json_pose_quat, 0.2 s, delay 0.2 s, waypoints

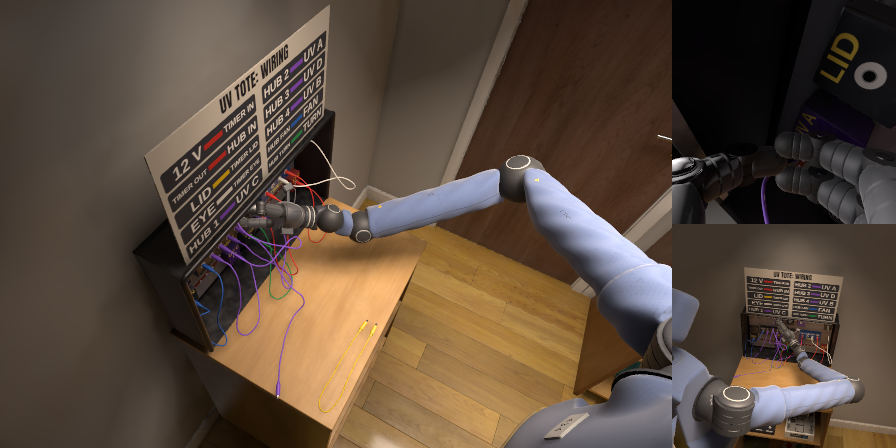R 922 36 307, 42 83 36, 58 7 -82, 0, tips 0 -9 160, 15 2 158, -15 4 159. Base. Camera 311 341 1132, 41 -45 -79, -68 -73 7
{"arm": {"position": [0.922, 0.036, 0.307], "rotation": [0.730, -0.564, -0.011, -0.386], "gripper": 0.000, "thumb": [0.000, -0.009, 0.160], "index": [0.015, 0.002, 0.158], "middle": [-0.015, 0.004, 0.159]}, "base": [0.000, 0.000, 0.000]}

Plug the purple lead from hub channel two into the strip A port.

{"arm": {"position": [0.921, 0.046, 0.310], "rotation": [0.732, -0.560, -0.011, -0.389], "thumb": [0.000, -0.001, 0.155], "index": [0.015, -0.001, 0.157], "middle": [-0.015, 0.000, 0.157]}, "base": [0.000, 0.000, -0.001]}
